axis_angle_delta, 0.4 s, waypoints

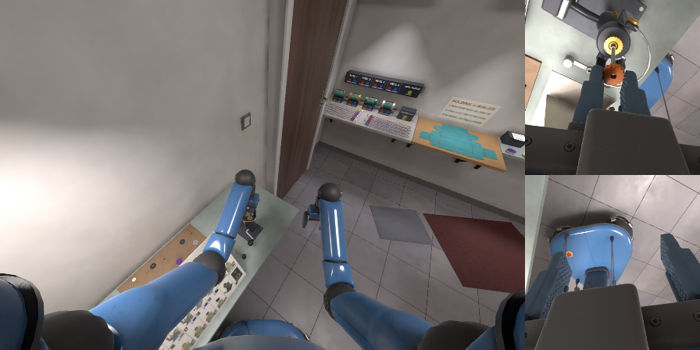R 507 -225 233, 0 0 -100, 0 -100 0, 94. L 573 77 227, 0 0 -100, -27 -96 0, 21. Base. Camera 110 1 962, 69 2 -72, 2 -100 0

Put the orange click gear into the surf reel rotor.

right position: 0.0 0.0 0.0
left position: 0.0 0.1 -0.8; rotation: 0.77 -0.25 0.58 0.2; gripper: 1.3
base: 0.0 0.0 0.0
